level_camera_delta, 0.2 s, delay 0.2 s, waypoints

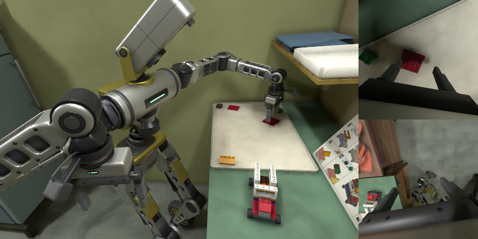R -169 339 271, 0 100 0, -100 0 2, 110. L 420 556 902, 0 100 0, -70 0 -72, 79. Base. Camera 609, -5 51 86, 99 10 0

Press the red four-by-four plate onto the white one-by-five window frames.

R500500500500499500500 L507503518500514500500 B500500500
